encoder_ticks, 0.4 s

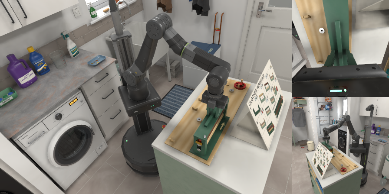R joints -34 41 68 0 71 -90, 568 264 185, 0 -1 -100, 82 57 0, 34. Torso joints 494. Base. Camera 1128 -175 937, -74 15 -66, 33 93 -15
1660,2512,2822,2043,2858,1021,34,494,0,0,2048

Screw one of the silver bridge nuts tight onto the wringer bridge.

1642,2455,2851,2043,2888,1041,44,494,0,0,2048
